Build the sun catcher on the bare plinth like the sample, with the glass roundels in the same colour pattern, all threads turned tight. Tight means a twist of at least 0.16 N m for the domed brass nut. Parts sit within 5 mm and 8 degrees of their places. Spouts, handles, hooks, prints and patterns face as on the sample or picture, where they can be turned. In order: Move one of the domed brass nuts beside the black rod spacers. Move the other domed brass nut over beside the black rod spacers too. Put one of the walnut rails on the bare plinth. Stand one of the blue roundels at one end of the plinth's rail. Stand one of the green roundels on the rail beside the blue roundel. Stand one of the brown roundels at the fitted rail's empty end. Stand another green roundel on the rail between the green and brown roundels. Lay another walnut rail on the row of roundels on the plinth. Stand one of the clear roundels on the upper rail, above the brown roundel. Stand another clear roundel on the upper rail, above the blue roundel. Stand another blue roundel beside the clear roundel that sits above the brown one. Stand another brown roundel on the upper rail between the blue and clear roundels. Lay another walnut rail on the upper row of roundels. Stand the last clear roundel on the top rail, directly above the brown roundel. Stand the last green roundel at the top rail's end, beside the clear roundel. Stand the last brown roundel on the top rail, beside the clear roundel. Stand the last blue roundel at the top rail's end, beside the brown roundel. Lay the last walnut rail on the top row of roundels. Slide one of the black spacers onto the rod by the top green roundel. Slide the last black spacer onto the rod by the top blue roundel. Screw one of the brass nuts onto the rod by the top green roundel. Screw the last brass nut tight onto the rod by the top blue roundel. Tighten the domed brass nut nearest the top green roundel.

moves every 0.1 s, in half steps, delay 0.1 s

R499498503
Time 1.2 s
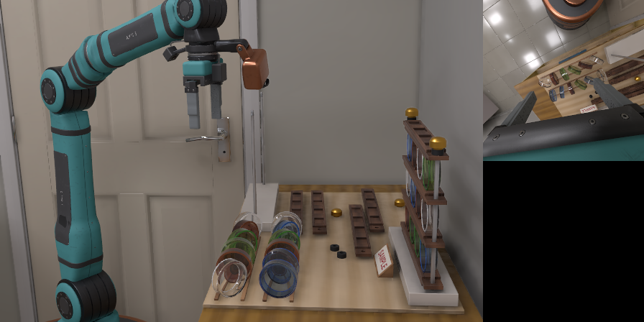C514 R480559579500600500534500594110

R499488503499500496500
R501474502497500491500
R501442508493498479500
R503408520488498464500
R499382547484494453500
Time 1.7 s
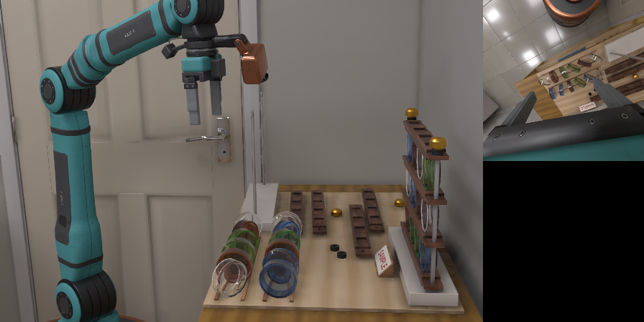C514 R480554580506600498533500594110

R494372579481492445500
R489380610482488445500
R485394634485484448500
R482408646486482451500
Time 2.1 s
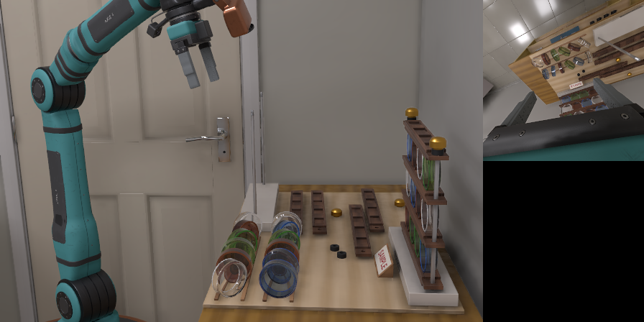C514 R480534592535593489528500596110

R479414653489482453500
R479418649490482454500
R477422642492482456500
R482436617496486464500
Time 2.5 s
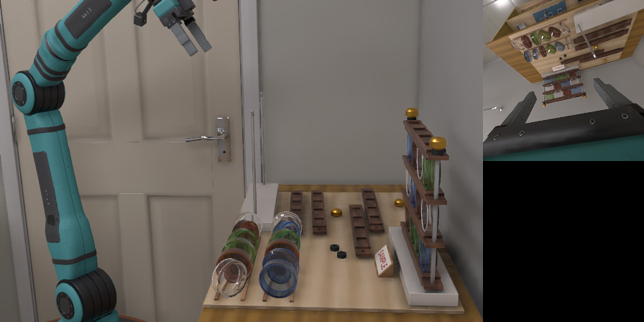C514 R477520616559580488519501598110

R486452587497488472500
R491472551
R496486526499496492500
hold
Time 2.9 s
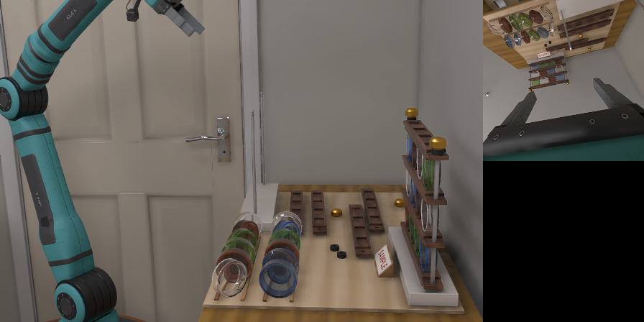C514 R475513630571570490513501599110

hold
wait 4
R496496501
hold
hold
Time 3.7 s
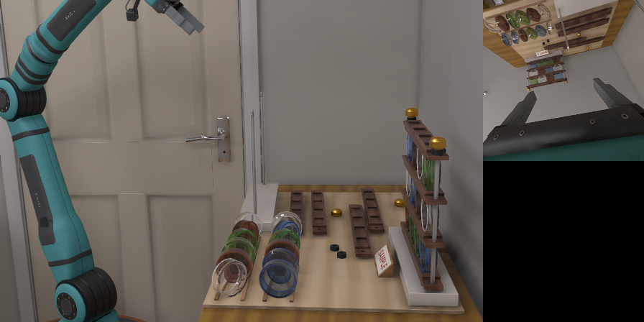C514 R475513631571569491513500599110

R498498500
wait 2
E497503
E479521
E451551
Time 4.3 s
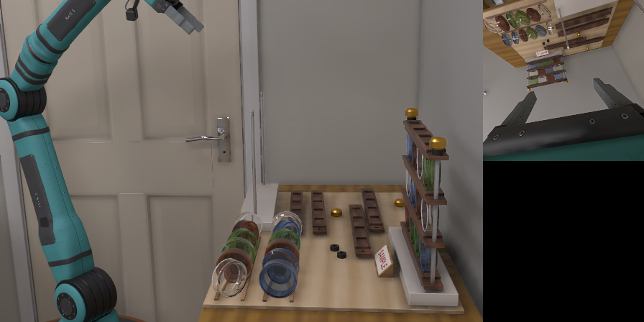C514 R475512631571569491513500599110

E424579
E413592
E423580
E450552
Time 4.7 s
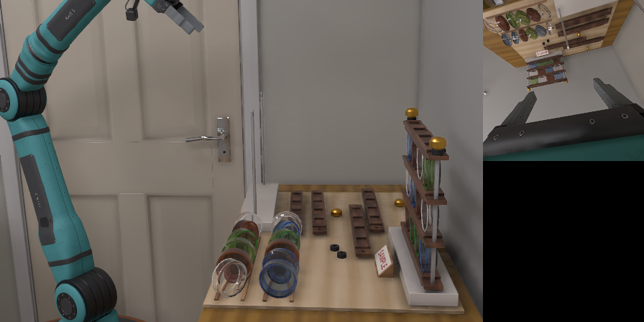C514 R475512631571569491513500599110

hold
hold
hold
hold
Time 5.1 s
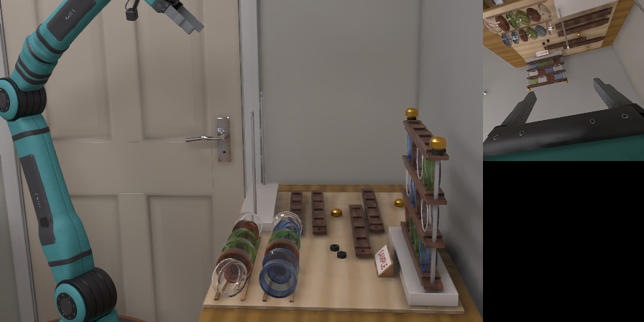C514 R475512631571569491513500599110

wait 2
R502506500500504502460
R508514499501512506460
R522532499504524516460
R534548499505536523477
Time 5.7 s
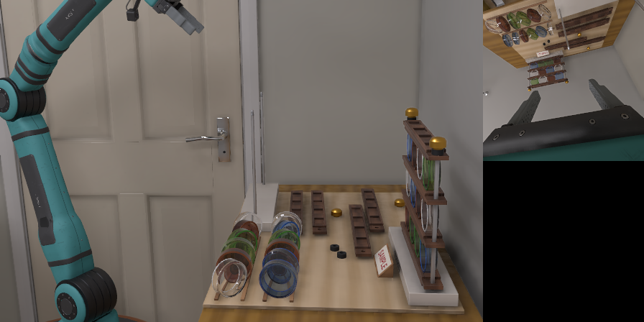C514 R475514631570571489516500599072

R545562504510548531500
R552570510512556532500
R558574526517566535500
R560576543520572533500
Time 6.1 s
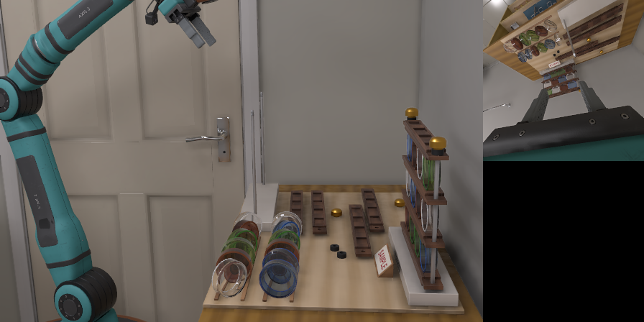C514 R483524631552582477541499591060

R566574567524580533500
R567570595526588528500
R570566622528594524500
R568562641527598518500
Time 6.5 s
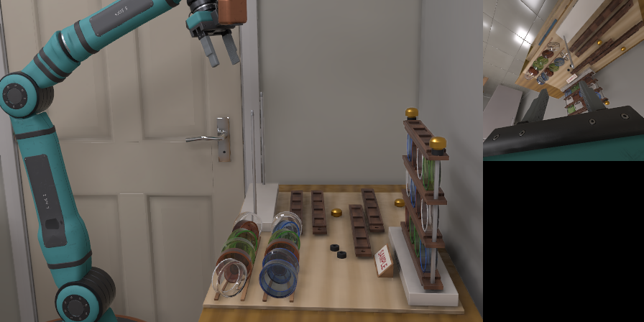C514 R494536642524593471577499563060

R567558648526598511500
R563554648523594507500
R554546629522584504500
R541534600516564501500
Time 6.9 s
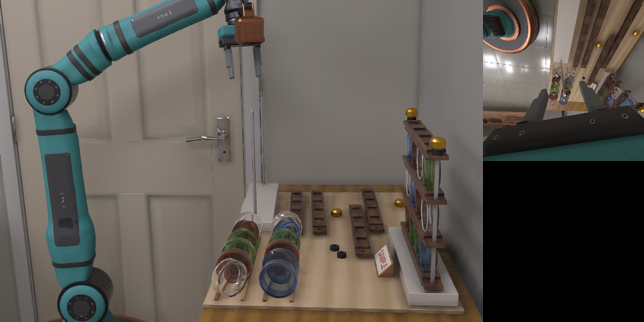C514 R505546666504597476599500514060

R525522564512542501500
R510510532508522500500
hold
hold
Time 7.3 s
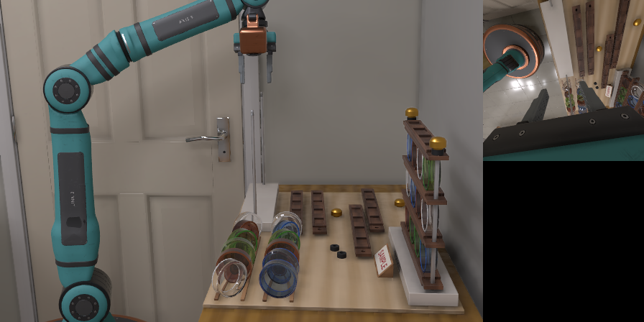C514 R510550676498598482599500490060

hold
hold
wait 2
R496496498
hold
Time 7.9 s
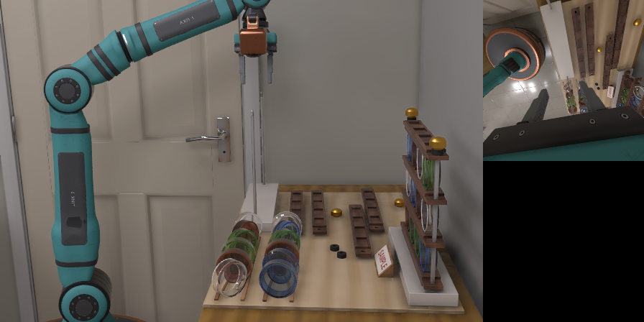C514 R510550676498598483599500489060

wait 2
R508510495500494500481
R519528492502488500500
R543560484504474500500
R564588477506462500500
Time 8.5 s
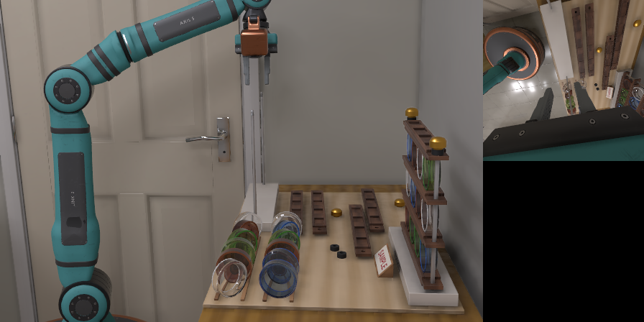C514 R512553676499599483600500493041

R581614470508450500500
R592630467510444500500
R597638466510440501500
R599640464510440502500
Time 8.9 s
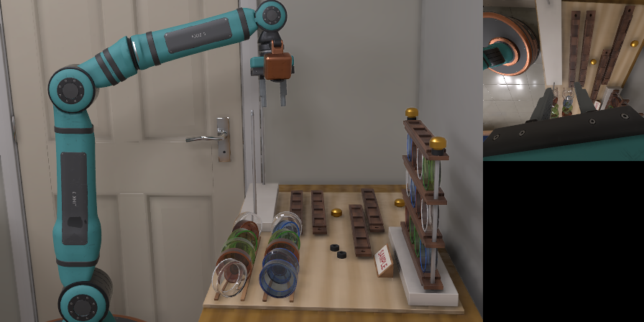C514 R525571671502599488598500520041

R600640463510438502500
R600640463509438503500
R600638463509438504500
R600636464509440505500
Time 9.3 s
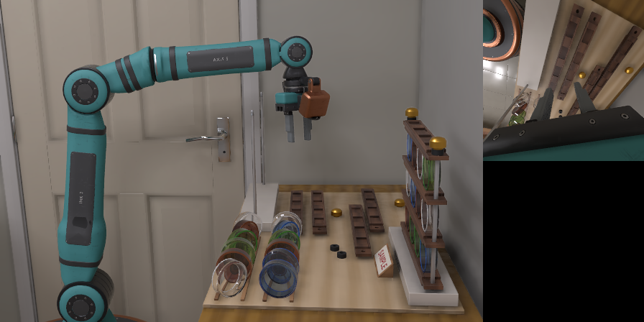C514 R541594665503600494585501553041

R594632465507444505500
R586622467506450505500
R562596476504464501500
R539568484503478500500
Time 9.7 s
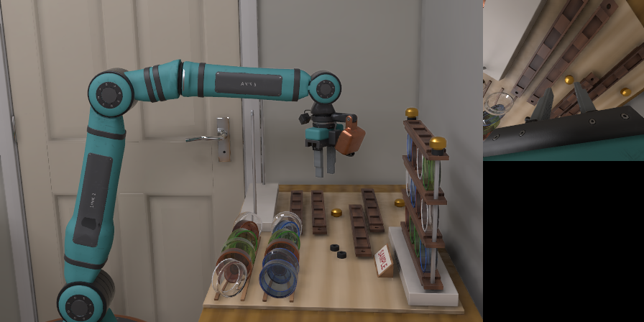C514 R557616660500600499565501576041

R517536492502490499500
R505516496
R499504498500498500500
hold
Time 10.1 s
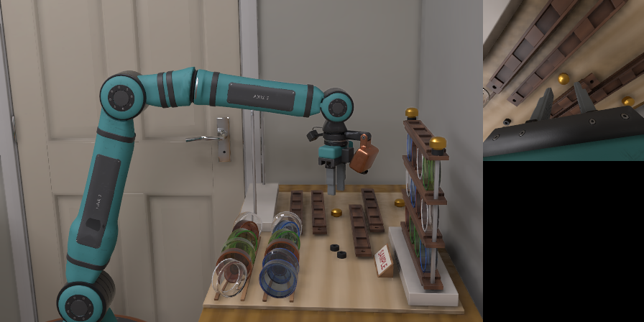C514 R561623658500600500559500581041

hold
hold
R499512498
R499532498
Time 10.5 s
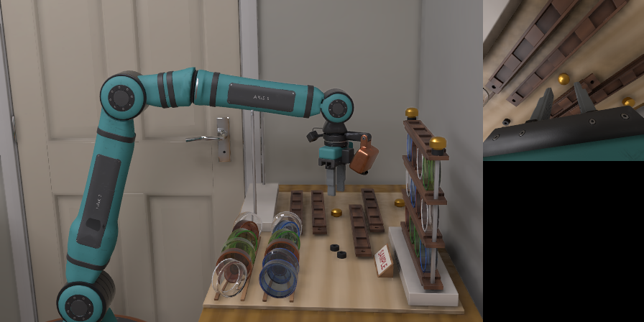C514 R561623658500600500559500581041

R499556498
R498570501
R498568501
R497558500
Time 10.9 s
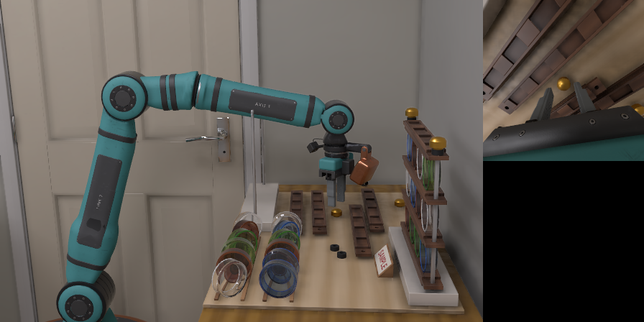C514 R561634658500600500559500581041

R497536500
hold
hold
hold
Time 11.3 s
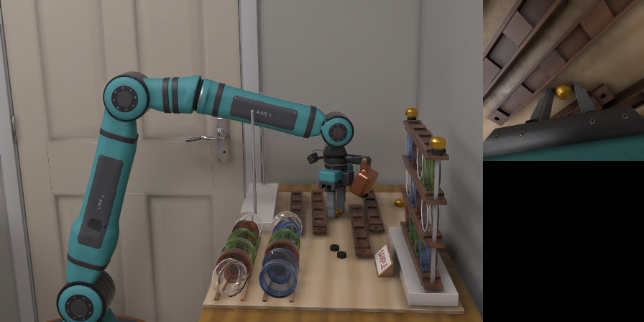C514 R561638658500600500559500581041

hold
R499498498500500500460
hold
hold
hold
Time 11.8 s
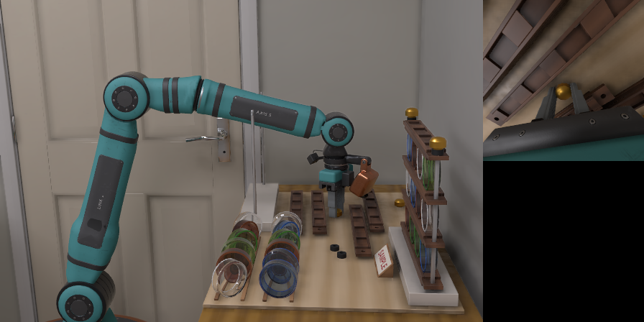C514 R561638658500600500559500581028

R497488500
R497472500
R493442488
R486408468
R475384439
